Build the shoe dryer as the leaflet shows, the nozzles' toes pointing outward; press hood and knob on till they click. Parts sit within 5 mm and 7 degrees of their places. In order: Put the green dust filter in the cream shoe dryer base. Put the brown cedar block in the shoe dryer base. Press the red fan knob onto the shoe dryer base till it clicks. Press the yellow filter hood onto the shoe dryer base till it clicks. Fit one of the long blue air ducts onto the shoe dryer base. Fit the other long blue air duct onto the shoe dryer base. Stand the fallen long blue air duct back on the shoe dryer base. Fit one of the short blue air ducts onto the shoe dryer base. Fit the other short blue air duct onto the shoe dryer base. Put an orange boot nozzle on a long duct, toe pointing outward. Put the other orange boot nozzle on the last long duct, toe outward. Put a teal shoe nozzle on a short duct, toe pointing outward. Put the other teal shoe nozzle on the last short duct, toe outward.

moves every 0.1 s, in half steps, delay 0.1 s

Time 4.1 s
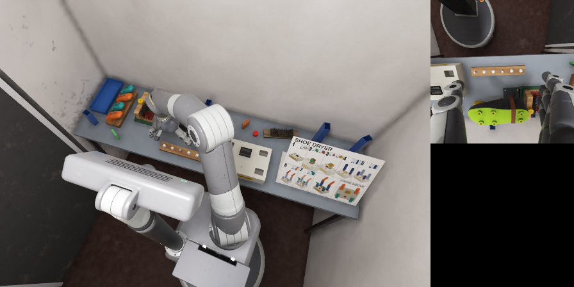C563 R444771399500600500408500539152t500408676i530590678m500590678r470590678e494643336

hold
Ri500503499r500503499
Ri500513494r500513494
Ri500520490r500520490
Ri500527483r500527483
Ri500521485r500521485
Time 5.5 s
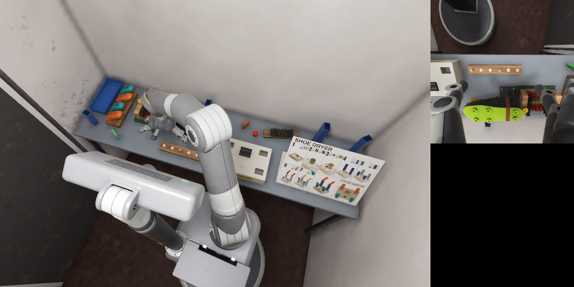C563 R439770401501600503405500533139t500417676i530625657m500579679r470625657e493644337

R392540538519464500500t500507500m500489500
R389546539520464502500t500507500m500488500
R390548538520462502500t500507500m500488500
R390550538520462504500t500507500m500488500
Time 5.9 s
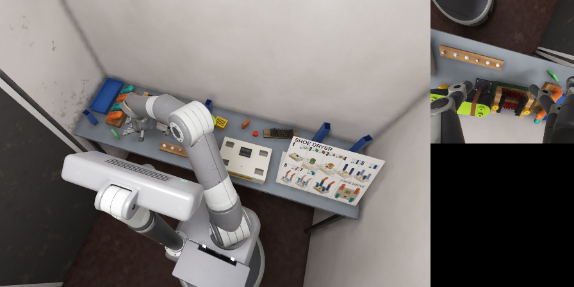C563 R416778409499599515400498506116t500426676i530625657m500566678r470625657e481653345

R390552538521462506500t500508500m500488500
R392554538520462508500t500508500m500488500
R392552538520462510500t500509500m500488500
R393552540518462511500t500509500m500488500
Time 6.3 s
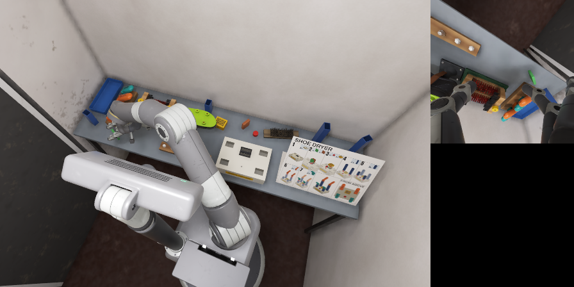C563 R391790418489596527403495477093t500434676i530625657m500551678r470625657e468666353

R392554538518462511500t500510499m500488500
R395556539517462513500t500510500m500488500
R397560538517464513500t500510500m500488500
R403564538515466514500t500510500m500488500
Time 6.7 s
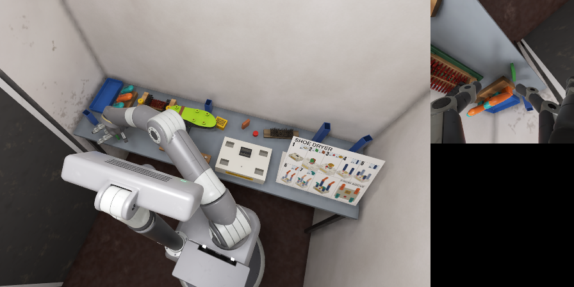C563 R368802427474591532413493450068t500445676i530625657m500537678r470625657e458683359

R423564530513472513500t500511500m500489500
R454556519508482510500t500512500m500495500
R478536509504490507500t500512500m500496500
R493514504t500512500
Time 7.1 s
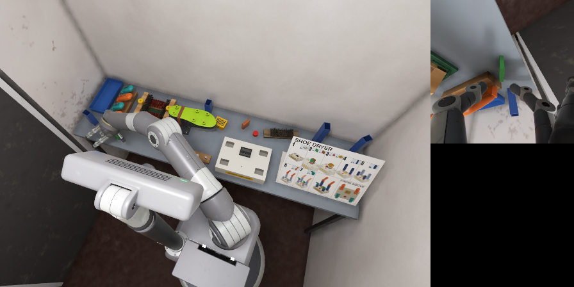C563 R353815432463587533424492436045t500458676i530625657m500526678r470625657e452704365

Rt500513500
Rt500505500m500499500
Rt500507498i500497503m500487496r500497503
Rt500505500i500501500m500499500r500501500
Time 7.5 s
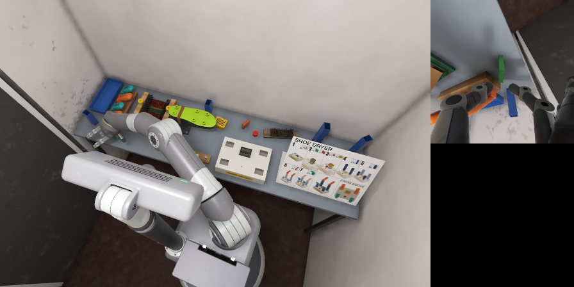C563 R353815432462586533425492435031t500469676i530625657m500523678r470625657e452706365

Rt500507498i500498502m500493497r500498502
Rt500502501i500501499m500506502r500501499
Rt500501500
Rt500500501
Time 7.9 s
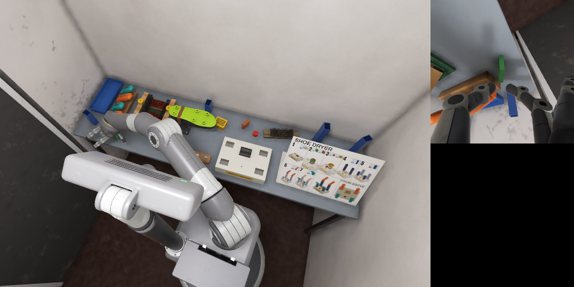C563 R353815433462586533425491435022t500474675i530623659m500519677r470623659e452706365

hold
hold
R499516503500496500500
R497534505500494500500
R497542505
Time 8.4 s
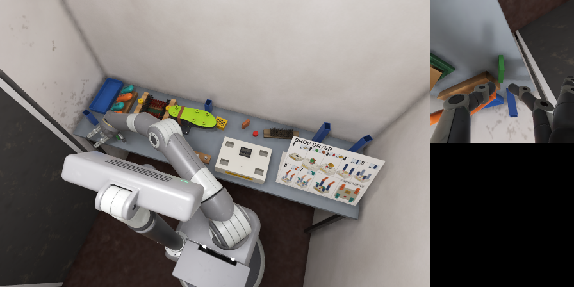C563 R352817433461586533425492434025t500474676i530623659m500523678r470623659e452707365

R498536501
R499522498
hold
hold
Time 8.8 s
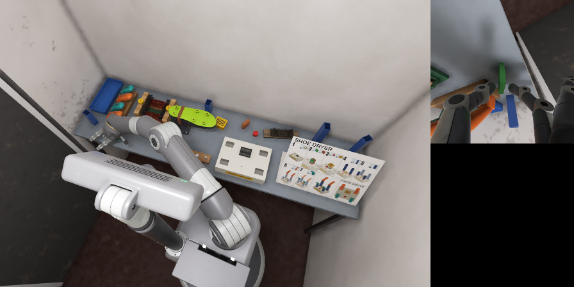C563 R352824433461586532426491433025t500474676i530623659m500523678r470623659e451714366

hold
Rt500505500i500502498m500495500r500502498
hold
Rt500505500m500494500
Rt500505500m500494500
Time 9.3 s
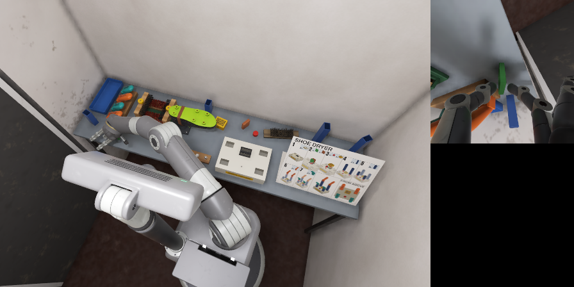C563 R352824433461586532426492433019t500477676i530622659m500520678r470622659e451714366

Rt500505500m500495500
Rt500505500m500494500
Rt500502500m500498500
Rt500510495i500501499m500483492r500501499
